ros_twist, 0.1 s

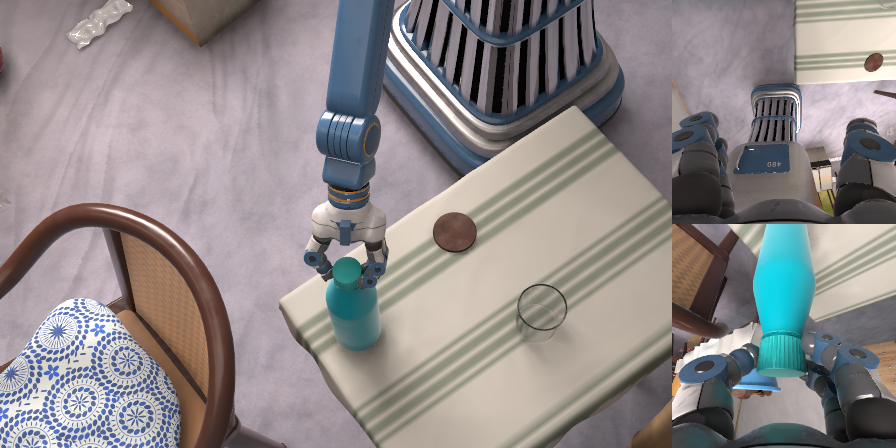R 498 -726 263, 45 -37 -81, 64 77 0, 33, tips 0 -32 115, 16 24 117, -16 24 117. L 439 -88 470, 0 0 -100, 0 -100 0, 115, tips 0 72 116, 15 -71 117, -15 -71 117. Camera 988 -956 1585, -39 18 -91, 56 82 -8

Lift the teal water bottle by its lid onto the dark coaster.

right_twist: {linear: {x: 0.000, y: 0.001, z: 0.053}, angular: {x: 0.00, y: 0.00, z: 0.00}}
right_gripper: {position: 0.018}
right_thumb: {thumb_x: 0.000, thumb_y: 0.000, thumb_z: 0.000}
right_index: {index_x: 0.000, index_y: 0.000, index_z: 0.000}
right_middle: {middle_x: 0.000, middle_y: 0.000, middle_z: 0.000}
left_twist: {linear: {x: 0.000, y: 0.000, z: 0.000}, angular: {x: 0.00, y: 0.00, z: 0.00}}
left_gripper: {position: 0.115}
left_thumb: {thumb_x: 0.000, thumb_y: 0.000, thumb_z: 0.000}
left_index: {index_x: 0.000, index_y: 0.000, index_z: 0.000}
left_middle: {middle_x: 0.000, middle_y: 0.000, middle_z: 0.000}
